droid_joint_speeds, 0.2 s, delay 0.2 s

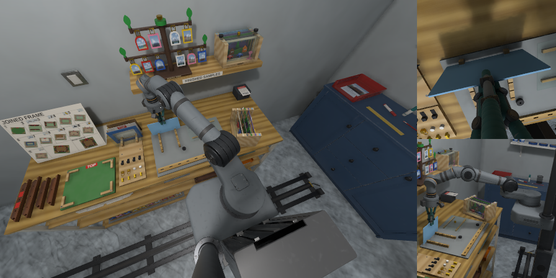R joints -7 -18 69 46 -22 77 -27, 678 233 129, 0 0 -100, 50 -87 0, 7. Torso joints 863. Camera 6 146 863, 51 -18 -84, -34 -94 0

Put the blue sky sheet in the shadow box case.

[0.12, -0.26, -0.74, 0.59, -0.07, 0.20, 0.07, 1.00, 0.000]
